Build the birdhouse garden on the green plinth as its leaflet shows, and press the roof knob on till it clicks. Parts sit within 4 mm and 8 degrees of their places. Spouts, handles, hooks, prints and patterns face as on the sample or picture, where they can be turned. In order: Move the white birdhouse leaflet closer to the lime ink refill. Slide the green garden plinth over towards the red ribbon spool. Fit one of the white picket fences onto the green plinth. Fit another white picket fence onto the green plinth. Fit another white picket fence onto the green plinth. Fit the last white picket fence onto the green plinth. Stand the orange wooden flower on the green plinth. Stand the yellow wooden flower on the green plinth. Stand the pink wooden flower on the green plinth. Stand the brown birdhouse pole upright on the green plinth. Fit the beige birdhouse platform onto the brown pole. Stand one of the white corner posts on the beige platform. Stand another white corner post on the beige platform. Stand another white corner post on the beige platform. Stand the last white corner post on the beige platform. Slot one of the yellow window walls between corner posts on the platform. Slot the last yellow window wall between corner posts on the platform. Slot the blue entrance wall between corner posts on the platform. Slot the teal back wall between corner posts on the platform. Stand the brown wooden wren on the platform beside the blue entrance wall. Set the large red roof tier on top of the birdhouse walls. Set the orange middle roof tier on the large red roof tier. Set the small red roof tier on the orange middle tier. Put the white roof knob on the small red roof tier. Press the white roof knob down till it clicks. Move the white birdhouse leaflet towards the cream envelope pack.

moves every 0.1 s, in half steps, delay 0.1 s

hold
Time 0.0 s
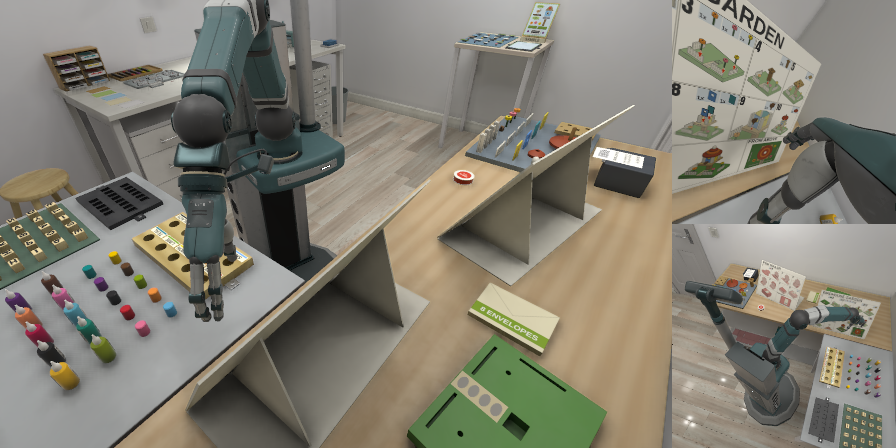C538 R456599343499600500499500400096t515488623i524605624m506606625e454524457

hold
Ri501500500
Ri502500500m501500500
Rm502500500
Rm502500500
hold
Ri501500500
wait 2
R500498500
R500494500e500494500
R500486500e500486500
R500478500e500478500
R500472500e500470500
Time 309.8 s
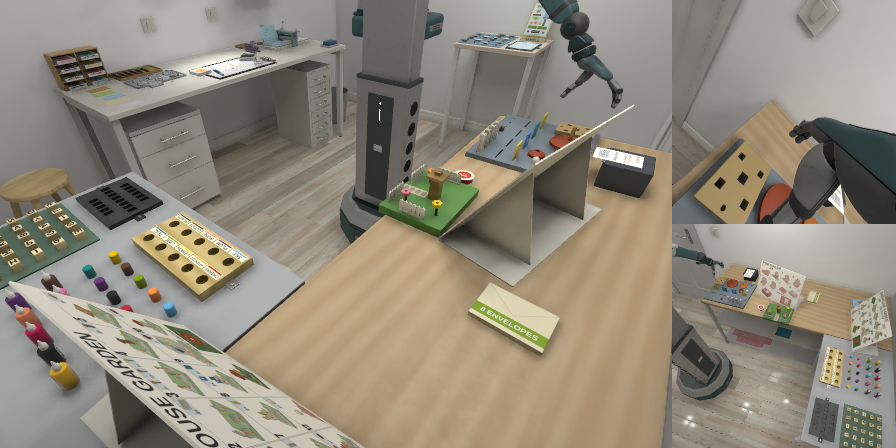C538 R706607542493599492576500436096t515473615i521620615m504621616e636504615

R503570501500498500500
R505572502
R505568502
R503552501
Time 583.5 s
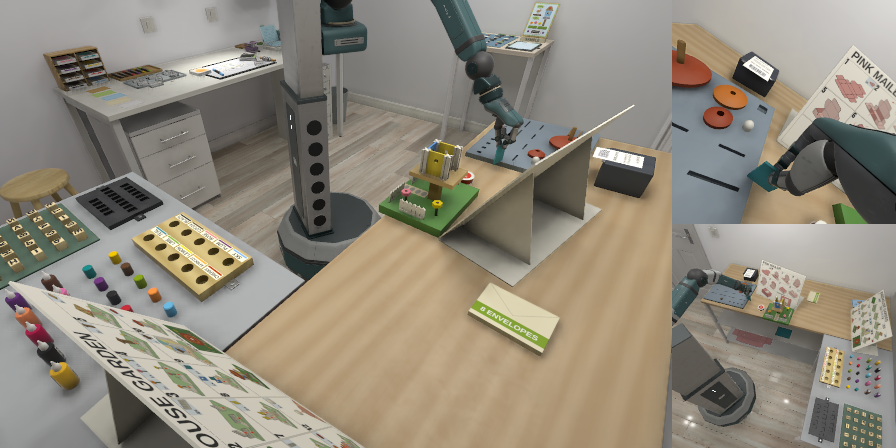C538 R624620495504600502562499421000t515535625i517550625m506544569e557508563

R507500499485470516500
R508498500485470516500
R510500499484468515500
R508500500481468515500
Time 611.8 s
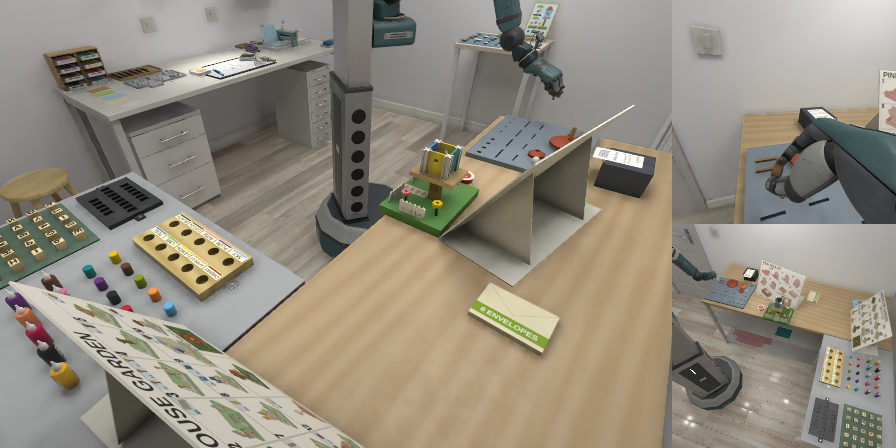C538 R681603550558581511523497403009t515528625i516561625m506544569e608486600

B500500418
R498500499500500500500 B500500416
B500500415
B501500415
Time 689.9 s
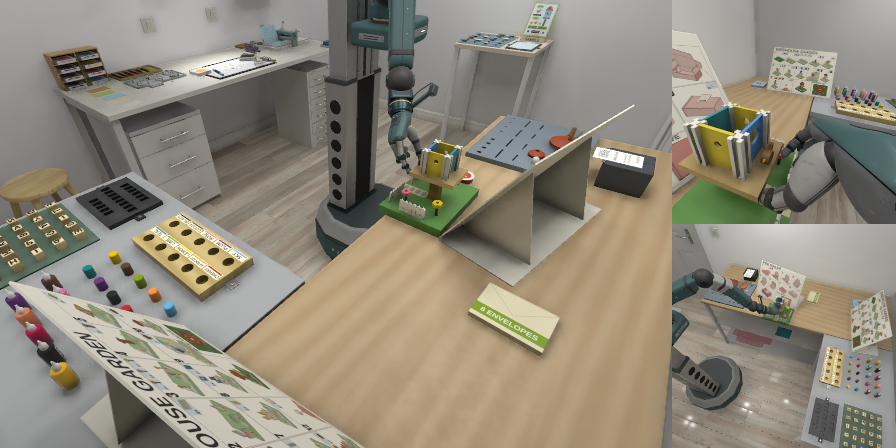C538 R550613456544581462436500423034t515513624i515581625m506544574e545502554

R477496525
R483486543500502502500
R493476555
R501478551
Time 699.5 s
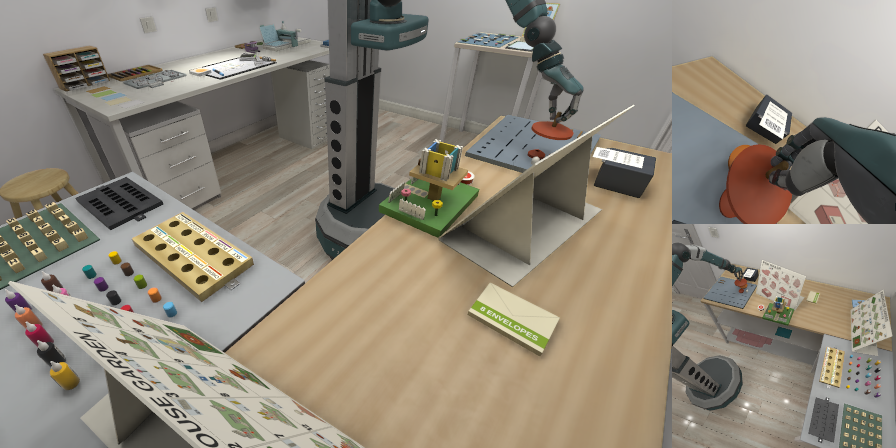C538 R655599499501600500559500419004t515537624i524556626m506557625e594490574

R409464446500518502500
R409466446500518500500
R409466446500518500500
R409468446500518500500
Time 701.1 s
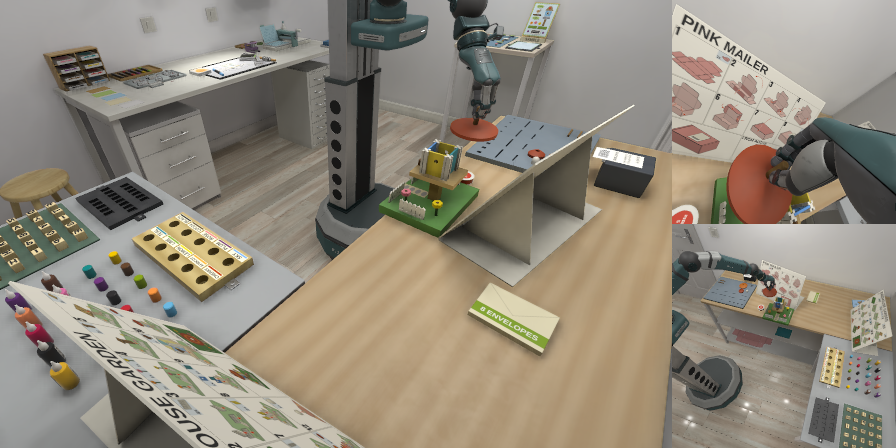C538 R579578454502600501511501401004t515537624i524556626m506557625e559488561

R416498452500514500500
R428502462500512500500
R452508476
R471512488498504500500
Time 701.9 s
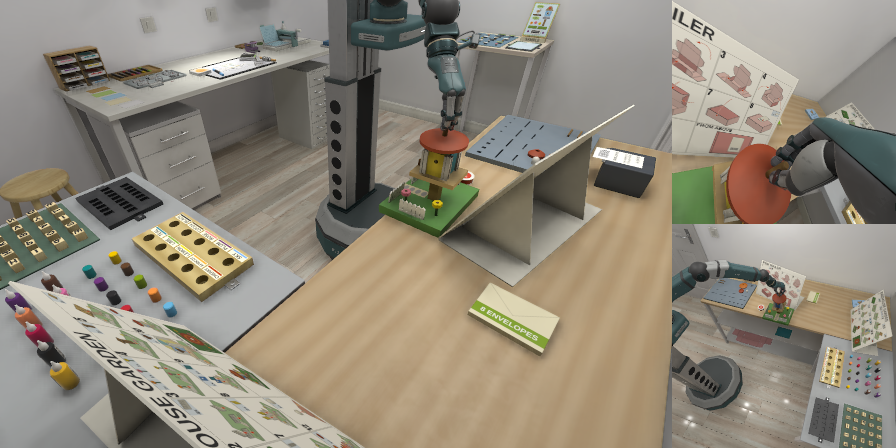C538 R562580444502600501502501400004t515537624i524556626m506557625e553497556

hold
hold
hold
R503502505497504497500
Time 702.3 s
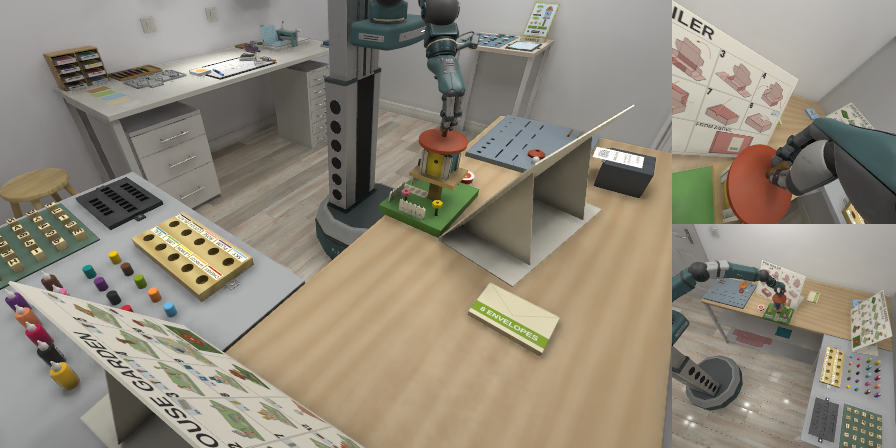C538 R562580444502600501502501400004t515537624i524556626m506557625e553497556

R504508509493506495500
R504508509495504495500
R501506504498502498500
R500508500i499495498m500497498
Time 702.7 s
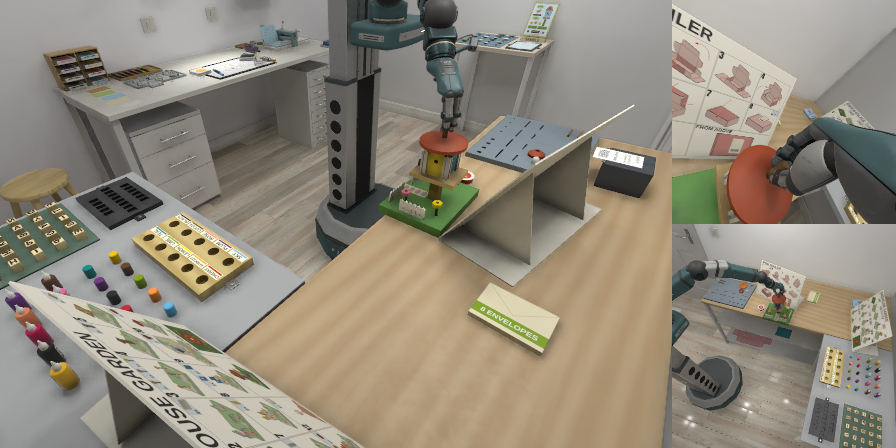C538 R563582446505600498499498400004t515537624i524556626m506557625e553495557

R500510500
R500510500
R500510500
hold
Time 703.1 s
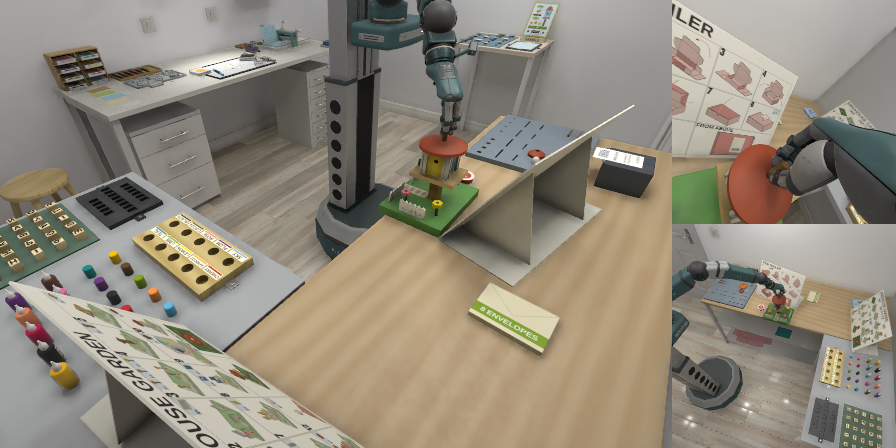C538 R563584446505600498499498400004t515537624i524556626m507556625e553496556

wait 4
Rt500503499i499498499m500498499
Rt500499500i500499500m500499500
Rt500498500i500502500m500502500
Rt500496500i500504500m500505500
Rt500490500i501512500m500512500
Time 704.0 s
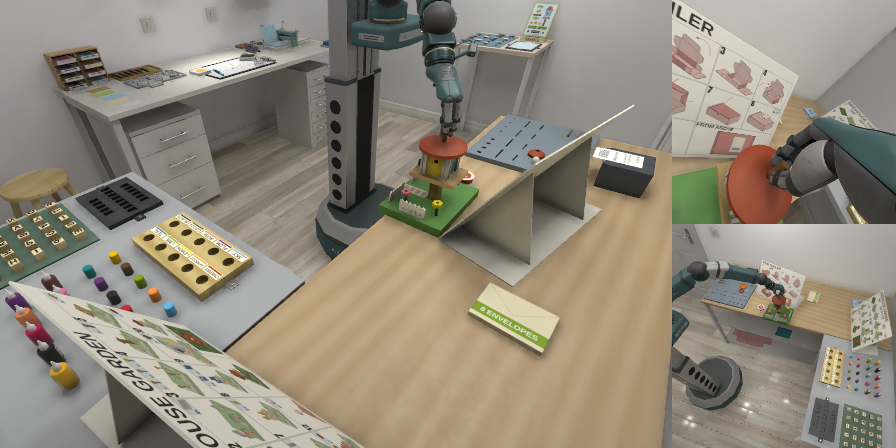C538 R563584446505600498499498400007t515535625i524557626m507557625e553496556

Ri500512500m500511501
Ri500508500m500506501
hold
R500496502t501496500i499503500m500503500
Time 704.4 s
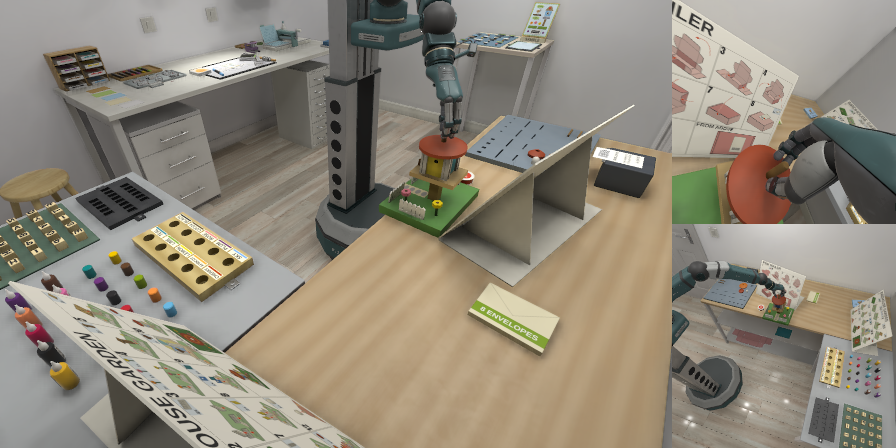C538 R563584446505600498499498400027t515526625i524568626m507568625e553496556

R500480502t501484500i499515500m500515500
R502464502t500473500i500526500m500525500
R509456504500498500500t500472500i500527500m500528500
R522460510500496500500i500518499
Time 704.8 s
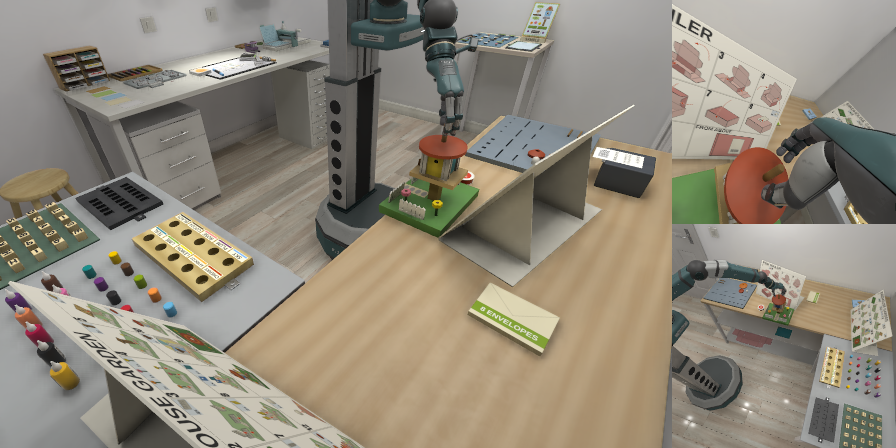C538 R563579446505600498499498400065t515507625i524587626m507586626e553493558

R549476520500492500500
R577496533502488502500
R592512540502484502500
R597518543500482502500
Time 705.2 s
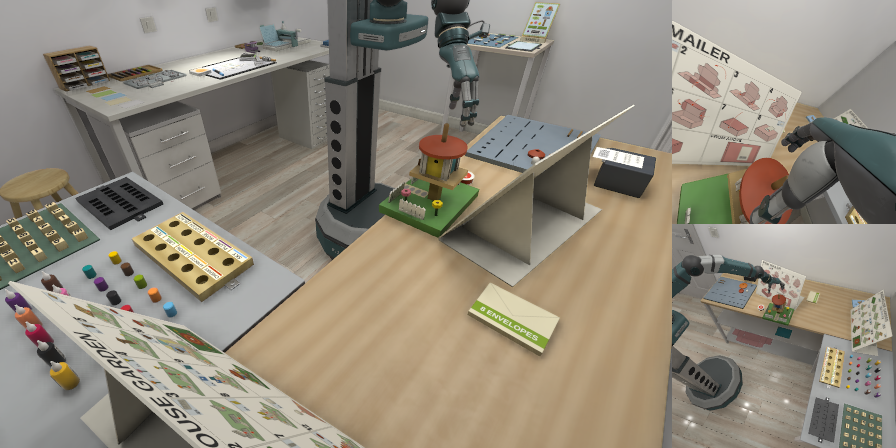C538 R575576451504600498506498400091t515494625i524600625m507600626e559488561

R599522544500482502500
R600526546500482500500
R600528546500482500500
R599528544500482502500
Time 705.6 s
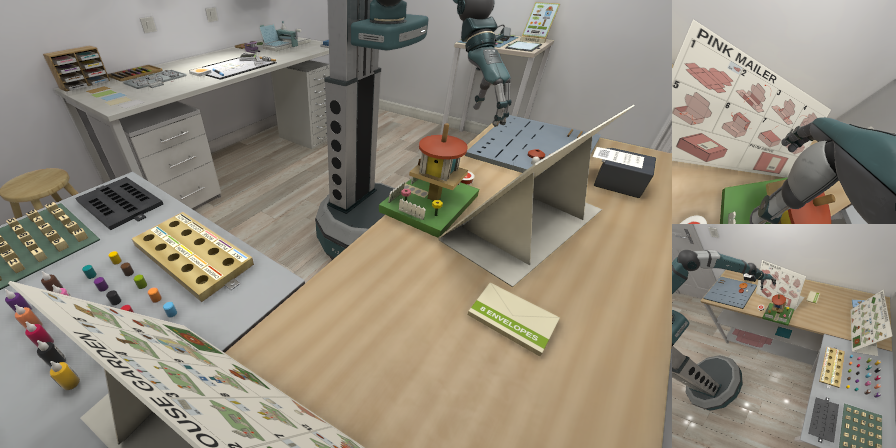C538 R595581460503600499519498402091t515494625i524600625m507600626e567486564

R599528544502482502500
R601528544500482500500
R599528544500482500500
R598530547500482502500
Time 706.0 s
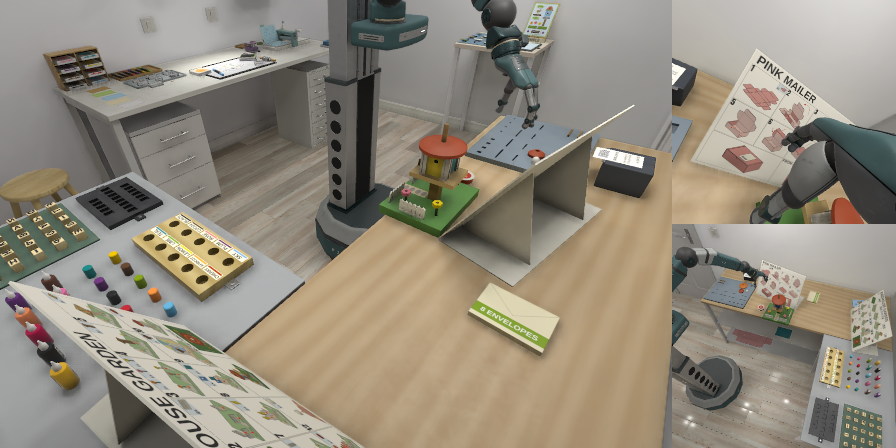C538 R616587469503600499532498405091t515494625i524600625m507600626e576487566

R598534547500482502500
R597536545500482500500
R597538545500482500500
R595538543500482500500
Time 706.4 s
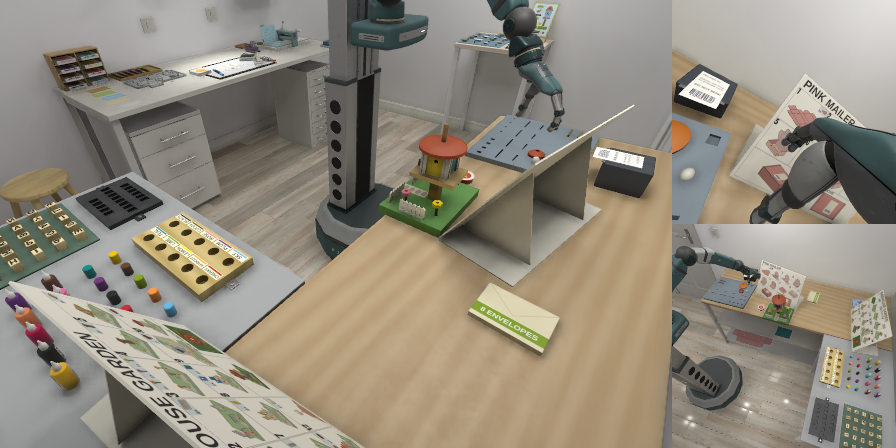C538 R636594479502600500545499411091t515494625i524600625m507600626e586492567

R595542543500482502500
R595542543500482500500
R593544543500482500500
R589544542498484500500
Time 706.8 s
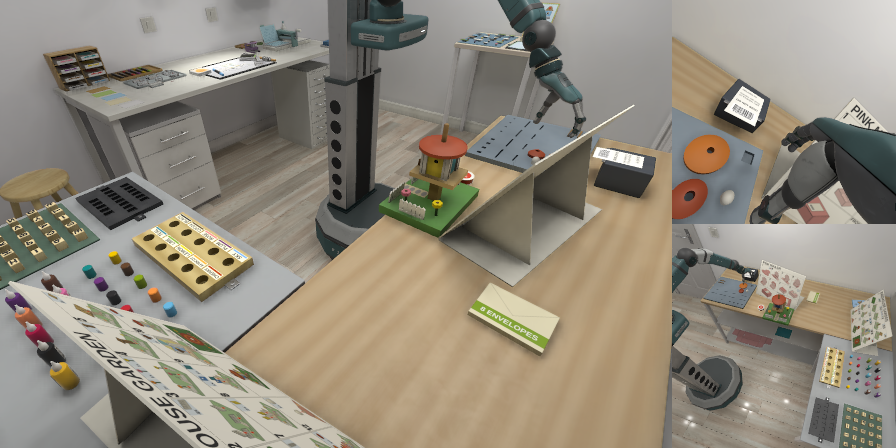C538 R656603488501600500556500417091t515494625i524600625m507600626e596501569

R580542538500486500500
R566538533500488500500
R544532523500492500500
R523526513
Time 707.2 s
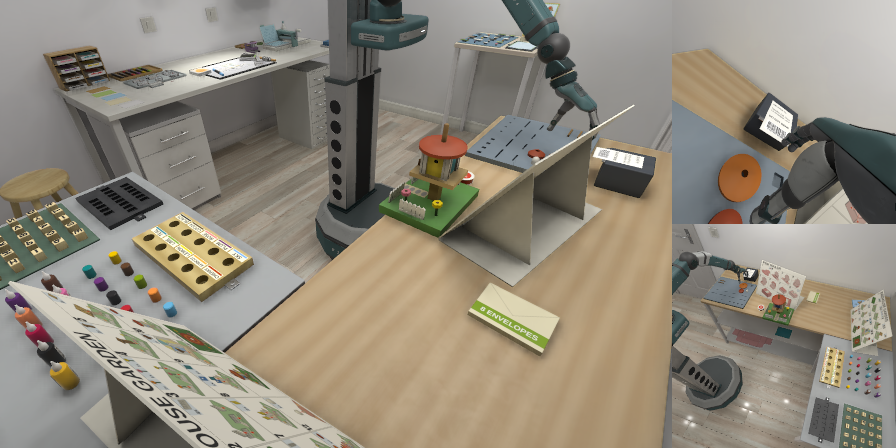C538 R671612495500600500564500424091t515494625i524600625m507600626e603510571

R511516506
R505508503
hold
hold
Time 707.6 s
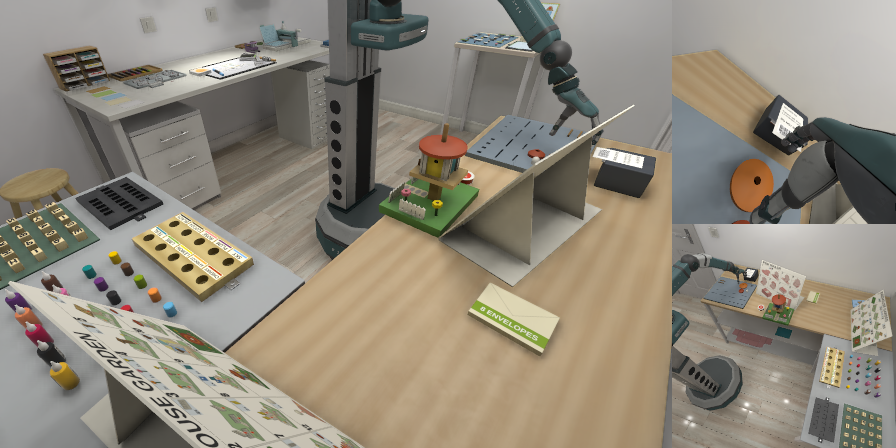C538 R673615496500600500565500424091t515494625i524600625m507600626e604512571

hold
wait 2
R503514497498498500500
R505530497
R503544497500500500500
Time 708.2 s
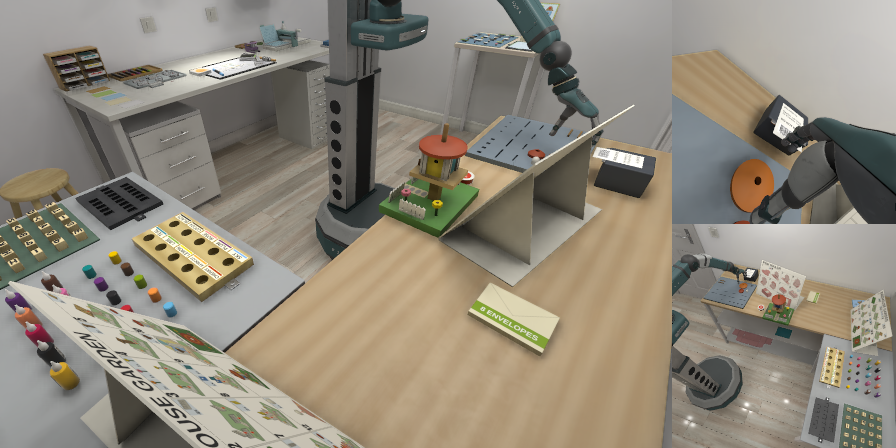C538 R673617496500600500566500425091t515494625i524600625m507600626e604515571

R500548498
R500548500
R500544500
R500536500
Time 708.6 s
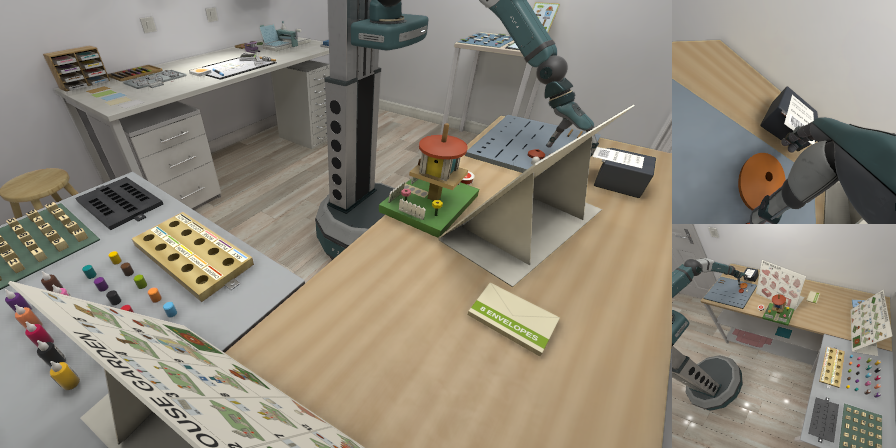C538 R674626496500600500565500424091t515494625i524600625m507600626e605524570

R500526500
R502516500m500502499
R502510500
hold
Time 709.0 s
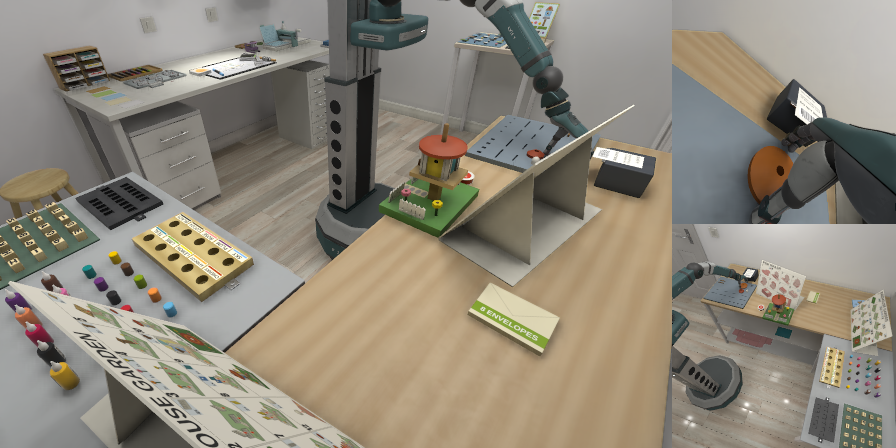C538 R674631496500600500565499424091t515493625i524600625m507599625e605527570

hold
hold
Rt500504499i500494500m500494500
R498502502
Rt500504500i500495500
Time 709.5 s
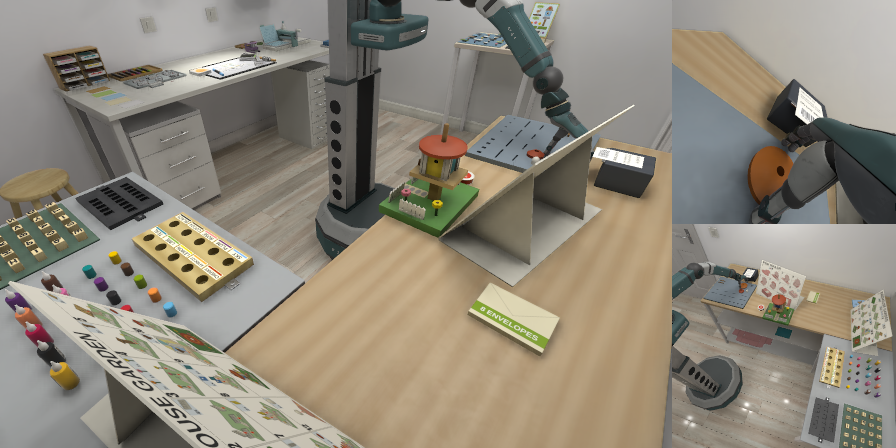C538 R674631496500600500565499424087t515496625i524596625m507598625e605527570

R498500502t500506500i500495500m500494501
Rt500507500i500494500m500494501
Rm500494501
Rt499500500i500499500m500495500
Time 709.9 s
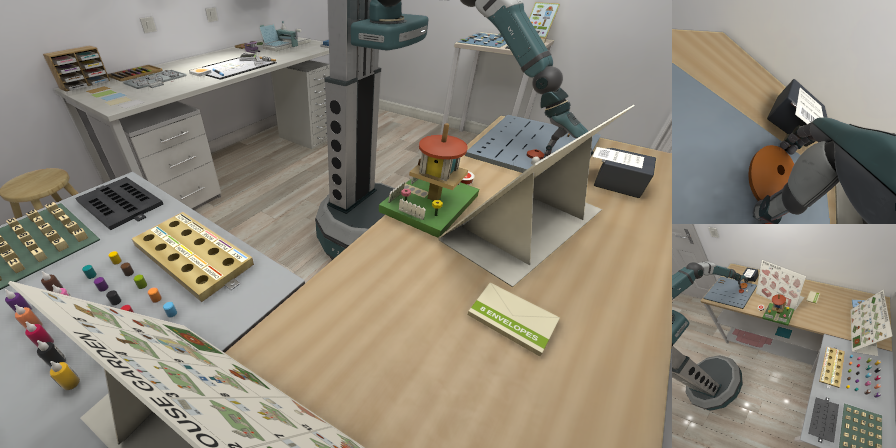C538 R673631496500600499565499424075t516502624i524590625m507593625e605526570

Rm500495500
R500500502m500495500
R500484500t500501500m500495500
R500464500m500495500
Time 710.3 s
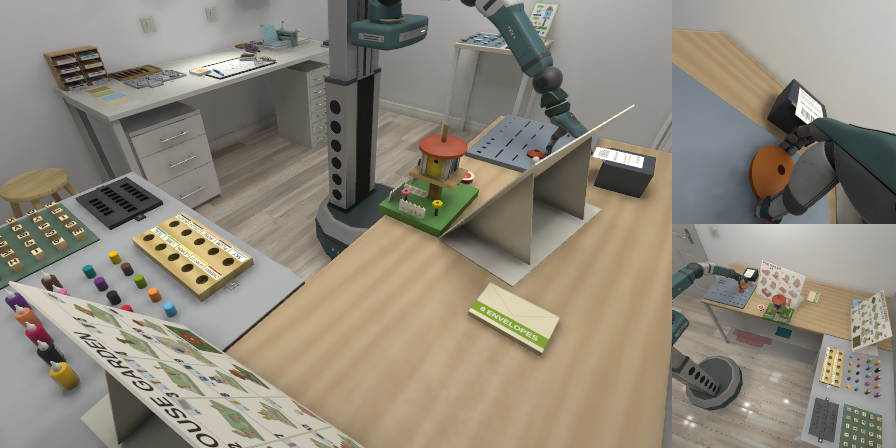C538 R673631496500600500565500424074t515501624i524590625m507589625e605525570

R500450500t500503500i500498500m500499500
R498448500t500508501i500495500m500498500
R498448498t500506500i500495500m500495500
R493448495t500505500i500494500m500495500
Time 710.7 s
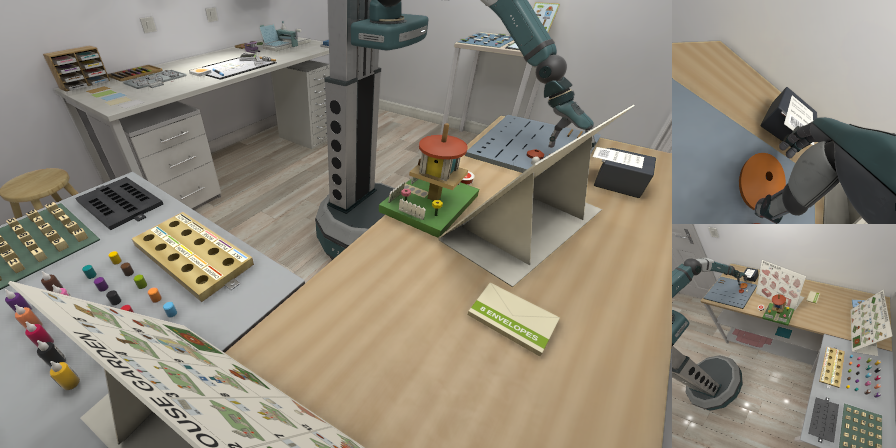C538 R673621496500600500565500424066t515505625i524587625m506586625e604516570

R470450486500506500500t500503500i500495500m500495500
R445452473502510500500t500504500i500495500m500495500
R422456461502514500500t500504500i500495500m500495500
R409458456502516500500t500504500i500495500m500495500
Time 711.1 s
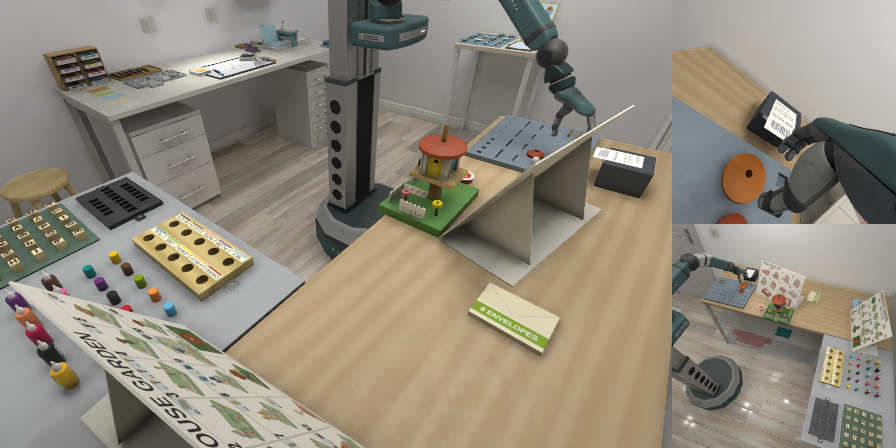C538 R665610492500600500561500421055t515510625i524581625m506579625e599506569

R404460455502516500500t500504500i500495500m500495500
R403460455500516502500t500504500i500495500m500495500
R400460454502516502500t500504500i500495500m500495500
R402460453502518500500t500505500i500495500m500495500
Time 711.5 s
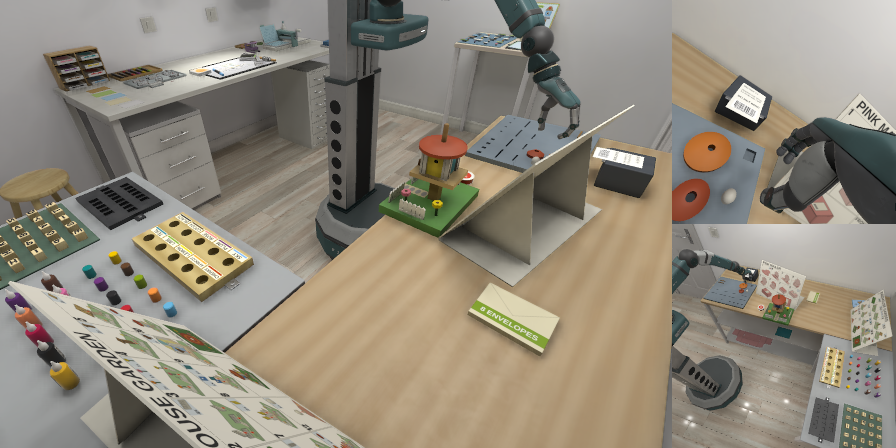C538 R645602483500600500551500414044t515515625i524575625m506573625e589497567

R402460451500518500500t500505500i500495500m500495500
R400460454500518500500t500505500i500495500m500495500
R400460454502518500500t500505500i500495500m500495500
R402460453502518500500t500505500i500495500m500495500
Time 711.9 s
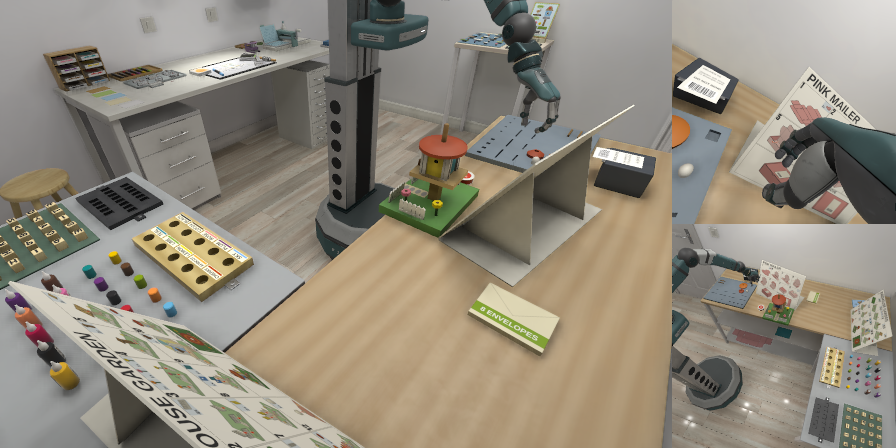C538 R625593473501600501539501408032t515520625i524568625m506567625e579491565

R400460452500518500500t500505500i500495500m500495500
R400460454500516500500t500505500i500495500m500495500
R400460454502516502500t500505500i500495500m500495500
R400458454502518500500t500506500i500495500m500495500
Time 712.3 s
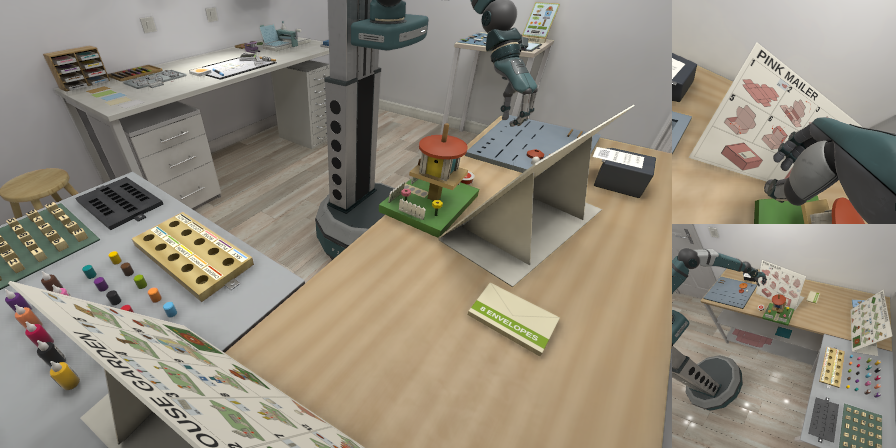C538 R604585464501600502527501404021t515526625i524562625m506561625e569488563

R400460454500518500500t500506500i500495500m500495500
R398464454500516500500t500506500i500495500m500495500
R398470454500516500500t500506500i500495500m500495500
R400474454500518500500t500506500i500495500m500495500
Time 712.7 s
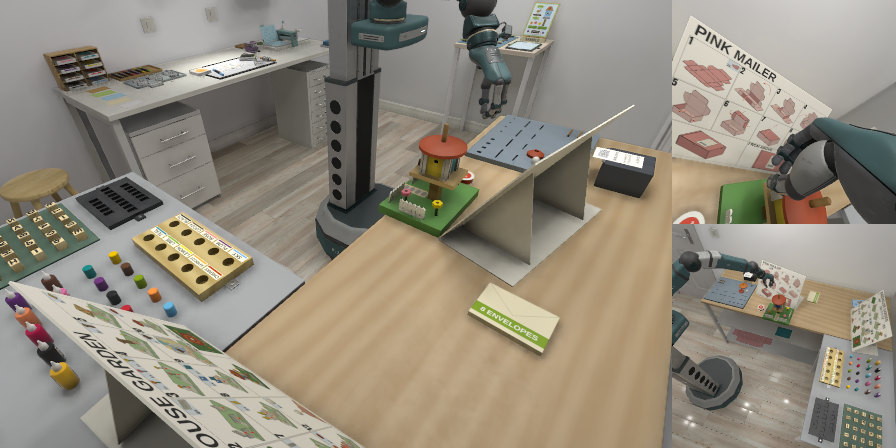C538 R584577454501600502514502401008t515533625i524557626m506555625e560489560

R407482458500516500500t500506500i500494500
R419492466500512500500t500506500i500496500
R444504477500508500500t500506500
R467512489500504500500t500504499i499497499m500498499
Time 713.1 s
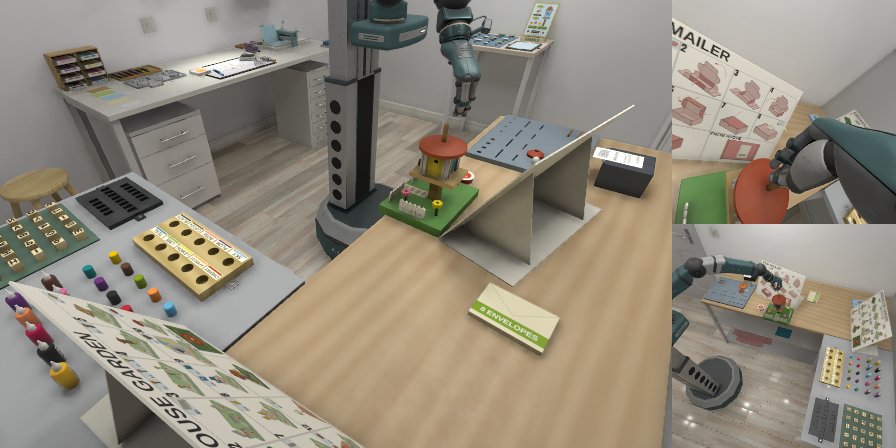C538 R566574446502600502504502400000t515539625i524551626m506551626e554494557

R485512495500502500500t500507497i499496498m500497498
R491506498t500504498i499497499m500498499
R496502499
hold
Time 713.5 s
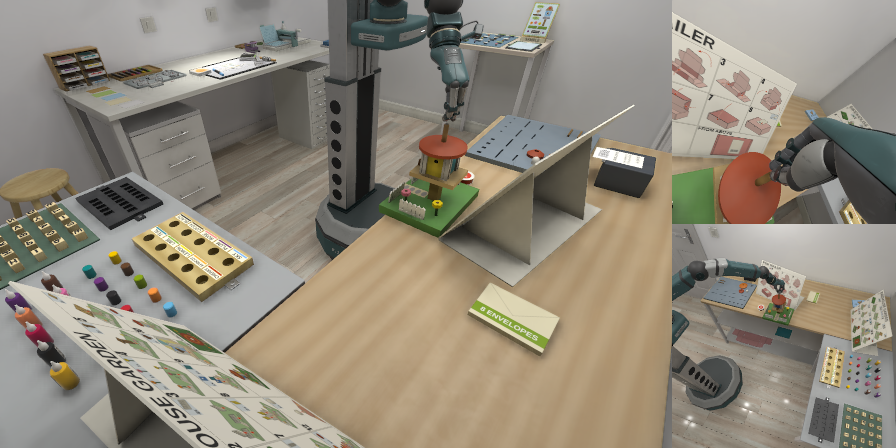C538 R563576445502600502502502400000t515541624i524550625m507550625e553496556

hold
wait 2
R516494507500498500500t500499500i501503500m500503500
R536488515500494500500t499481503i502517503m501521503
R559492526498490500500t500460502i501542502m502537503
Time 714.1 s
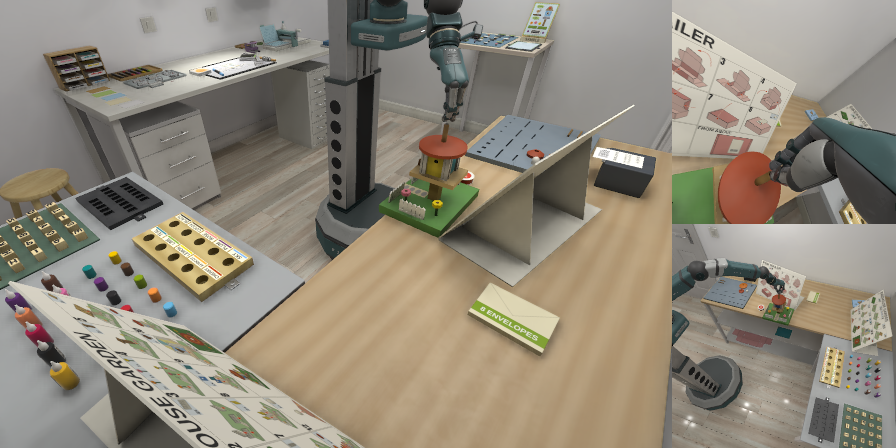C538 R565575445502600502503502400000t515540624i524551626m507552625e554494557

R577502535498486500500t500456500i500544500m500544500
R590508540500484502500
R597510545500482502500i499515497m498516497
R602514548500482500500i499506498
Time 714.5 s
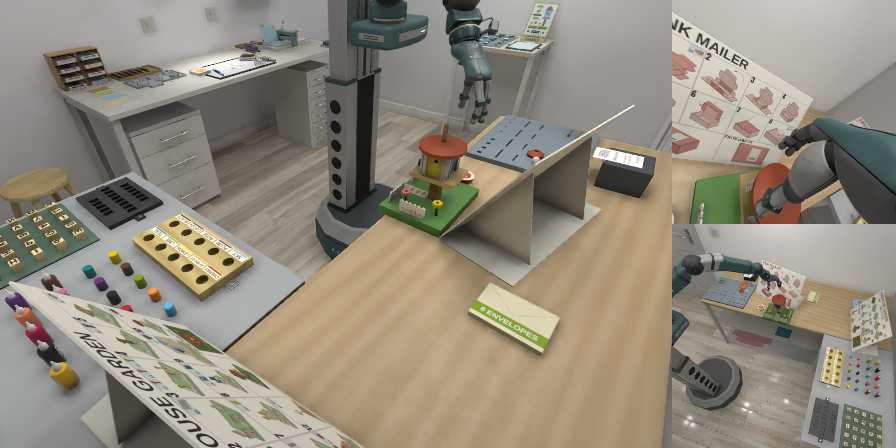C538 R581575453501600502514502401085t515496625i525596627m507597627e561488561

R602514548498482500500
R602518548498482500500
R602520546500482500500
R600524546500480500500
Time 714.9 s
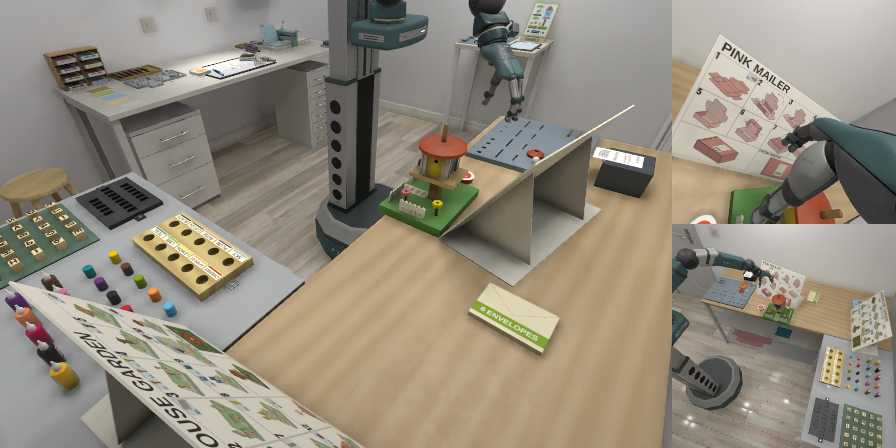C538 R602579463500600500527500404091t515494625i524600625m506600626e570485565

R600530548498480500500
R600532546498482500500
R598536547500482500500
R596538545500482500500
